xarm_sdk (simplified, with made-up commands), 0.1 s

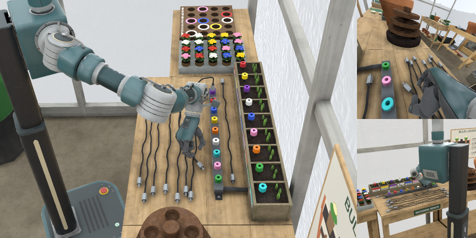R 424 -370 42, 17 -33 -93, -90 -43 -2, 14, tips 17 26 106, 17 67 108, 6 44 75, -10 40 66, -22 39 60. Base. Camera -40 -1353 1192, 28 69 -67, 92 -40 -3
arm.set_servo_cartesian([424.0, -370.1, 42.0, -179.1, -21.9, -64.7])
arm.set_gripper_position(125)
arm.move_thumb(17.4, 26.4, 106.4)
arm.move_index(17.2, 67.3, 107.9)
arm.move_middle(5.9, 43.7, 74.6)
arm.move_ring(-9.7, 40.0, 66.3)
arm.move_little(-21.6, 39.1, 60.0)
base.move(0.0, 0.0, 0.0)

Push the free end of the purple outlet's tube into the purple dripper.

arm.set_servo_cartesian([424.1, -375.4, 36.3, -179.1, -21.9, -64.8])
arm.set_gripper_position(124)
arm.move_thumb(17.4, 25.9, 106.5)
arm.move_index(17.0, 67.3, 107.8)
arm.move_middle(6.3, 43.8, 74.4)
arm.move_ring(-9.7, 39.9, 66.5)
arm.move_little(-21.3, 39.2, 59.4)
base.move(0.1, 0.0, 0.0)
